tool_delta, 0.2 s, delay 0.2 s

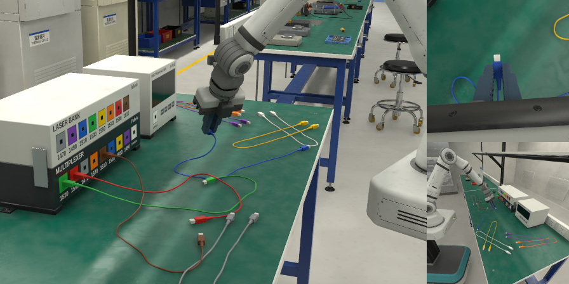R 2 429 1384, -22 87 44, 89 -1 46, 11. Base. Camera 521, 1 32 95, 100 -3 0

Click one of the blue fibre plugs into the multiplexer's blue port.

R500391500527500453489
